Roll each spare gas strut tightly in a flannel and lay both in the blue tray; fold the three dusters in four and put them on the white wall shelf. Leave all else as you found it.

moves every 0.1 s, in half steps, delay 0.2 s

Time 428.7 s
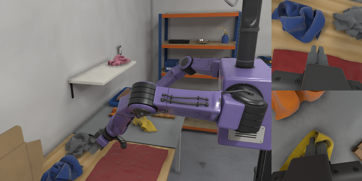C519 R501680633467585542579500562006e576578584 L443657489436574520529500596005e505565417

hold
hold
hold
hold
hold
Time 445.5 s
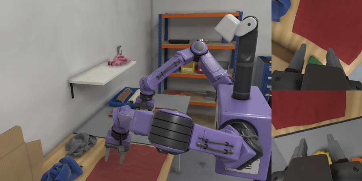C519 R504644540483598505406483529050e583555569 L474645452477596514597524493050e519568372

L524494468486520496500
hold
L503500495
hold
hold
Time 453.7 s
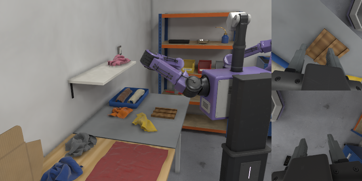C519 R662644682497598517482483597050e724555625 L565644658497598517519517403050e516567585

B506501586
B506501587
R498498499 B505501587
R499498498 B506501586
B506501584
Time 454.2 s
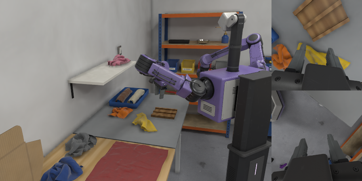C519 R618644686492599515453483586050e695555651 L533644633492598515548517414050e510567548

B505501583
L500500500 B505501581
B505501578
B505501574
B504501571
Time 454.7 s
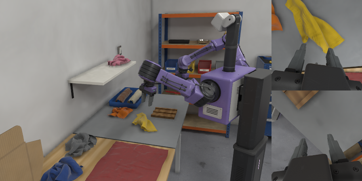C519 R576644676488599512428483568050e659555667 L511644600487598512572517433050e516567512

B504501567
B504501562
B504501556
B503501551
R502500501 L501500502 B503501545
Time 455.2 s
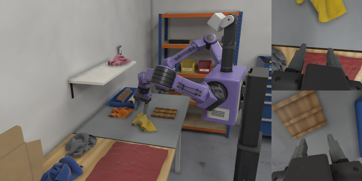C519 R544644658485598508413483547050e627555671 L502644568485598509587517453050e528567485

R502500501 Le498506499 B502501539
B502501533
L501498502 B501501526
B501501520
R501500502 B501501512
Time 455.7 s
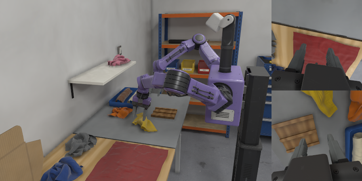C519 R528644644484598506407483532050e608555670 L500644548484598506593517468050e539568469

R503500503 L501500504 B500501506
hold
hold
hold
hold
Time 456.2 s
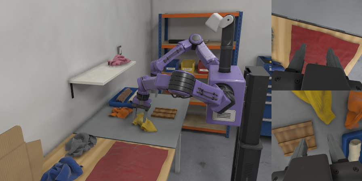C519 R524644640483598505406483529050e603555669 L500644543483598505594517472050e542568466

hold
R473516479499500498497 L518518532499506496497 B500500500
R445534458499500496496 L539536566496512493496
R424548442498500494500 L555552592495516491500
R416552436498500494500 L557558600495518489500e456504595
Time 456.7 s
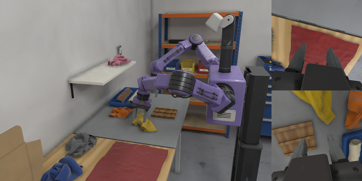C519 R523644639484599505406483529047e602555668 L501644544484599505594517471050e542568467

R415552434496500495500 L559558599497518489500
R416550431497500497497 L562556600497518489497
R416550431497500497500 L562554600497518489500
R417550433497500497497 L560556601497518489497e472528607
R417550433497500497500 L560556601497520489500e476538606
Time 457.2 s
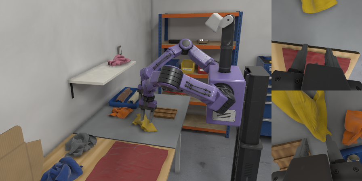C519 R507654627489599504405488529043e581562656 L512656564491600502591509459043e533568487

R420548436497500497500 L556554596497518489500
R444534454 L542538569
R472518475 L524520537501506496500
R491504490
hold
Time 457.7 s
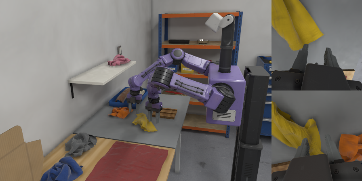C519 R490665614492600502405492529040e566576642 L524667583499600499585500448040e529574509

hold
R498500501500500500500
hold
hold
hold
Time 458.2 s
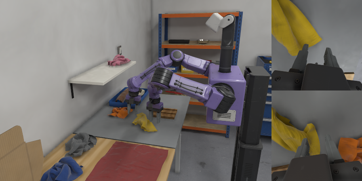C519 R489665612492600502405491529040e565578640 L525668585500600500585500447040e529575510

R504504522499506498500 L491488478513496494500
R509510543499512496500e509506529 L482478453528492487503
R514516560499516496500 L474468435538488482500
R515516564499518496500 L474466428544486480500
R515516564499518496500 L475464430544486480500e524546338
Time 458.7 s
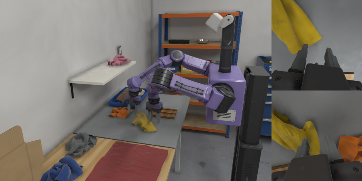C519 R490666616493600502405492532040e566578642 L524666582503600506586501449043e528575503

R516516568498518494500 L475464430544486480504e537554347
R516516566496518495500 L475464432542486481500e548562356
R516516566496518495500 L473464431542486481500e557560372
R516516566499518496500 L470462430542486481500
R516516566499518496500 L472462429544486480503
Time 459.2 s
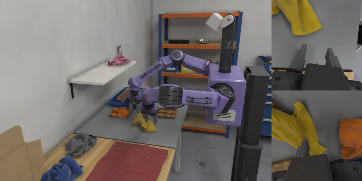C519 R493669629496600501410496544040e568579650 L518659567514591538591503458047e533584469

R516516566499518496500 L472460429544486478500
R515516562498516494500 L473462431540486481500
R511512545499512496500 L479472452529490487500
L488486474
hold
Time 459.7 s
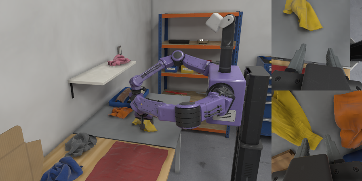C519 R496673643499600500417499555040e571581656 L512651552521572566595501469050e548595448

hold
hold
hold
hold
hold
L501500502
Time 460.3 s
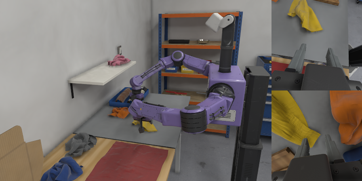C519 R497674646500600500418500558040e571582657 L511649549521567571596501471050e551597445

R500502500
L501500502
hold
hold
R501526504500500500496
R502548506
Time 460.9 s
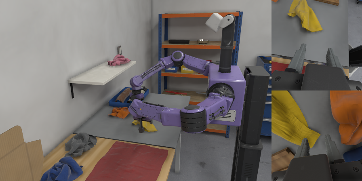C519 R497674646500600500418500557040e571582657 L511649549521567571596501471050e550597446

R502554506
R501542502
R500528500
R502520499
R502512499
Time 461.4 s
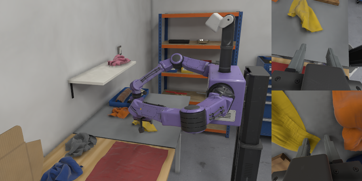C519 R497682647500600500418500557036e570586656 L511649549521567571596500471050e550597446

hold
hold
R500506500500500500494
hold
hold
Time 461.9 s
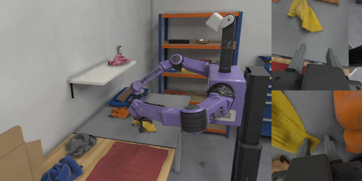C519 R497683647500600500418500558036e569587656 L511649549521567571596501471050e550597446

hold
R500506500500500500493
hold
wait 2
R500506500500500500494
hold
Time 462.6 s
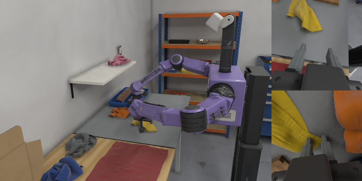C519 R497683647500600500418500558023e569587656 L511649549521567571596501471050e550597446

hold
hold
R501506502500500500493
hold
hold
hold
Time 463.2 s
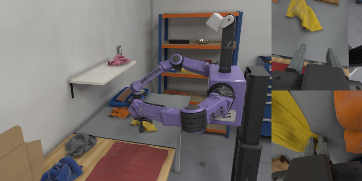C519 R497683647500600500418500557010e569587656 L511649549521567571596501471050e550597446

R501506502500500500497
R501506502500500500497
R500506500500500500497
hold
hold
hold
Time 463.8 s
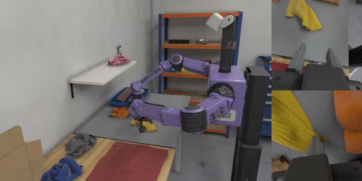C519 R497683647500600499418500557000e570587656 L511649549521567571596501471050e550597446

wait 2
R505484496
R510462493e514472510
R514442490e519460513
R514436490
R510454493
R505476496
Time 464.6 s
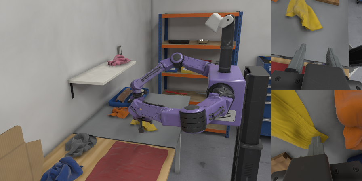C519 R498679646500600499418500558000e571584657 L511649549521567571596500471050e550597446

hold
hold
hold
R502500499
R498506501499498498518
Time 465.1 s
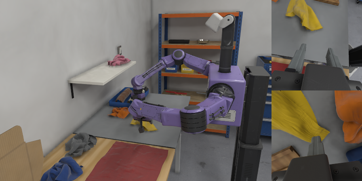C519 R499673645500600499418500557000e573580658 L511649549521567571596500471050e550597446

R494518506499498496500
R490530509496498495521
R489536512496498495500
R490536509
R493534504499498498500
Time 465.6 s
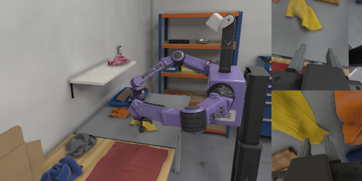C519 R499675645502600499418502557036e572582657 L511649549521567571596501471050e550597446

R496532501
R498530501500500500500
R500526500
hold
hold
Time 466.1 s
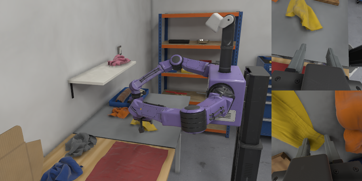C519 R497682646504600498417504556036e569589656 L511649549521567571596501471050e550597446

R502508501499500498494
hold
hold
hold
R502508499500500500495
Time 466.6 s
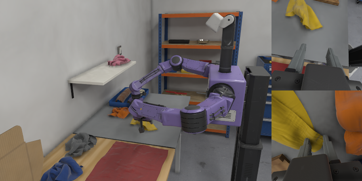C519 R497683646503600498417504556030e569589656 L511649549521567571596501471050e550597446

hold
hold
hold
R502508501499500498495
hold
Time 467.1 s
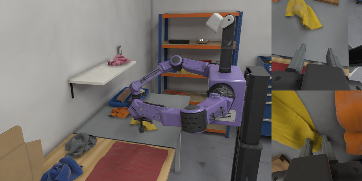C519 R497683646503600498417504556026e569589656 L511649549521567571596501471050e550597446

hold
R502508501499500498497
hold
hold
hold
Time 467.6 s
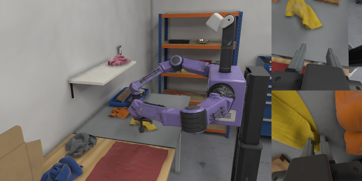C519 R497683646503600497417504556018e569589656 L511649549521567571596501471050e550597446

R500508500500498500497
hold
hold
hold
R502508501500500500494
hold
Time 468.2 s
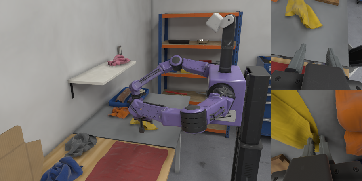C519 R497683646503600497417504555016e569590656 L511649549521567571596501471050e550597446

hold
hold
R502508501499500498497
hold
hold
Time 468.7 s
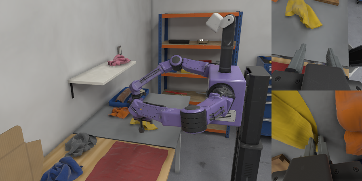C519 R497683646503600497417504555010e569589656 L511649549521567571596501471050e550597446

hold
R500510500500500500497
hold
hold
hold
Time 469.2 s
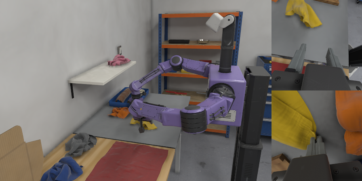C519 R497683646503600497417504556003e569589656 L511649549521567571596501471050e550597446

hold
R502508501499500498504
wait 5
R505484496
R510460493
R514436490
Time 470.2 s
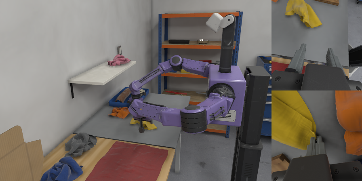C519 R497683646504600497417505556003e569590656 L511649549521567571596501471050e550597446

R515428489e523450514
R512446490e515466508
Re508486506
R502492499
hold
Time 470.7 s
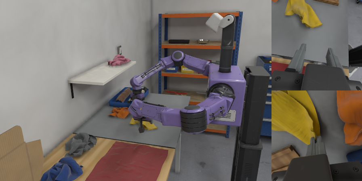C519 R500673645504600497417504556003e572581658 L511649549521567571596501471050e550597446

hold
hold
hold
R505472482504496505500
R509442466507492510500
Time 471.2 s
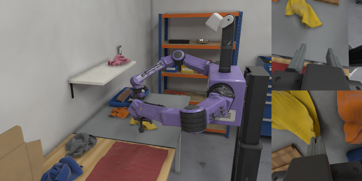C519 R500672645504600497417505556003e573581658 L511649549521567571596501471050e550597446

R512418450509488516500
R515410445509488516500
R515410445509486516500
R513410448509486516500e536436489
R515410452508486514500
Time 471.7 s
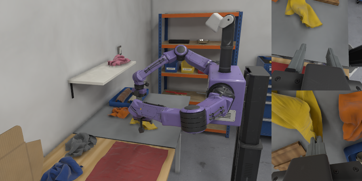C519 R501660638496600502414496551003e577570657 L511649549521567571596500471050e550597446

R517410453509486516500
R518408455508486519500
R518408457506486521500
R518406461507486523500
R516406464507486523500e556454500
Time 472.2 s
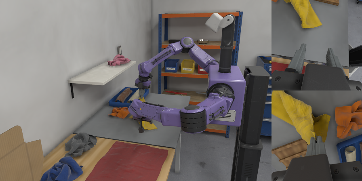C519 R504641627484598507411482541003e585557654 L511649549521567571596500471050e550597446

R517406466508486525500
R519406465507484523500
R519406467508484525500
R519404467508484525500
R519404467506486525500
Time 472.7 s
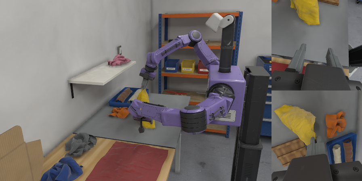C519 R508622620466594510412465531003e597546653 L511649549521567571596500471050e550597446

R519404467505486524500e551478503
R519404465507486523500e543492516
R519404465507484523500e530504529
R519404465508484525500e521514535
R517408468507486523500e515516535
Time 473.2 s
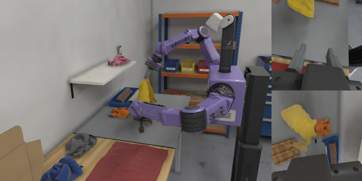C519 R512601612449585509417448519003e609541654 L511649549521567571596501471050e550597446

R513434479505490517500e507514523
R507466489
hold
hold
hold
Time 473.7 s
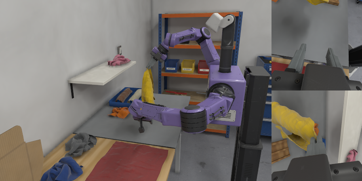C519 R515585607437577508424436509003e612543659 L511649549521567571596501471050e550597446

hold
hold
hold
hold
hold
